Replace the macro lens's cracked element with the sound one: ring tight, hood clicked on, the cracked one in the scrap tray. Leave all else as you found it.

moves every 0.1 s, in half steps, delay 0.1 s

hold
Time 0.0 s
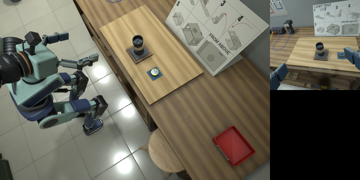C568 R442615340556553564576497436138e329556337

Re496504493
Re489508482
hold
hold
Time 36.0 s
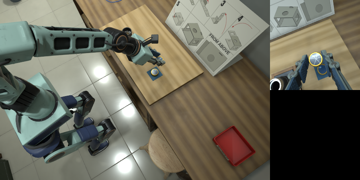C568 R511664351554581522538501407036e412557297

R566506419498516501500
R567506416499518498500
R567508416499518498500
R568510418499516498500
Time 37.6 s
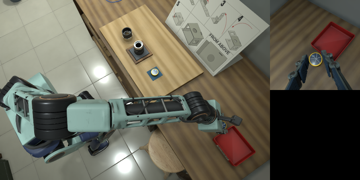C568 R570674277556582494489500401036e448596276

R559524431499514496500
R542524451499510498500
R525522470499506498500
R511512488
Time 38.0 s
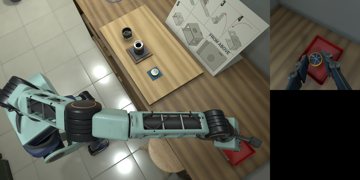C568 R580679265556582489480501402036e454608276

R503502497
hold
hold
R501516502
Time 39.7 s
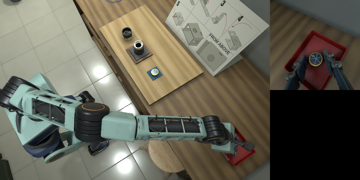C568 R582691264557581488479500402047e457615277

R499488502
R495466504
R483446520500496500500
R462442542501492502500e468430488
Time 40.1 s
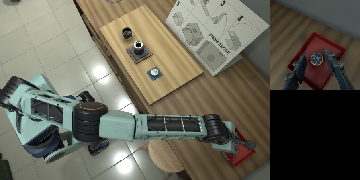C568 R580685265557581488480500402047e455609276

R443450562501488504500
R434462573499486504500
R429474579499486504503
R429482581502486506500
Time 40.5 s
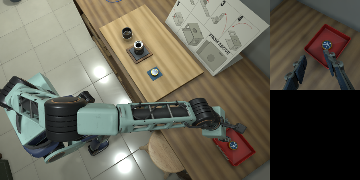C568 R569677278557582493488500401047e447595275

R429488579502486506500
R429492579502486506500
R427494579500486506500
R428494581500484506500
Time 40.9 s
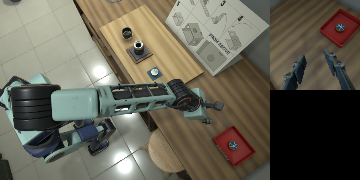C568 R554674295555584499498500400050e438581279

R429496581502484506500
R429498579502486506503
R428500581500486506500
R428500583499486504500
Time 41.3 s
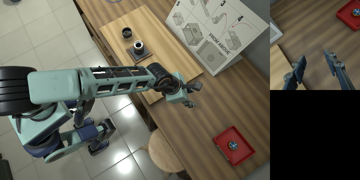C568 R538673312552585504509500400053e430572284

R429502579499486504500
R429502579502486506500
R429504579500486506500
R429504581499484504500
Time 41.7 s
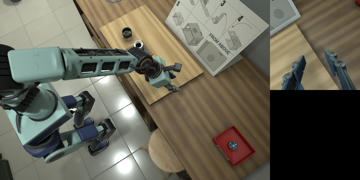C568 R523673330549587509519500402053e423565291

R431508578499486504503
R434514573499488504500
R446518559499488504500
R464520540
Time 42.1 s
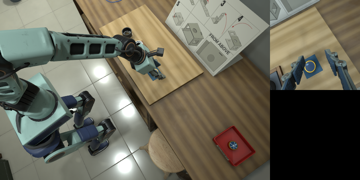C568 R507676348546588513530499404056e418560300

R482518518501496502500
R494510508
hold
hold
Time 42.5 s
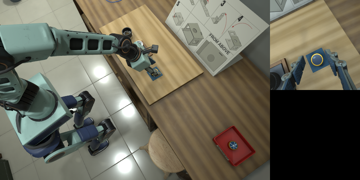C568 R505678350545588514531500405056e418560301

hold
R500516500
R500532500
R502536499
R501528498
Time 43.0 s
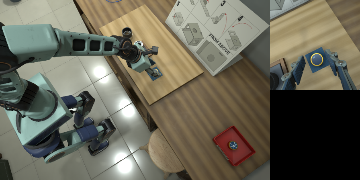C568 R505682350544588514531500405056e420561302

R499518498
hold
hold
R500498500
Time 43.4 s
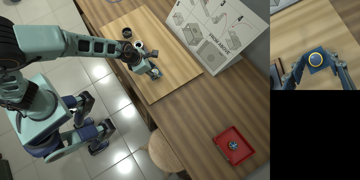C568 R505686350545588514531500405056e422562304

R500498500500500500460
R500500500500500500460
R500500500500500500460
R501500502500500500460
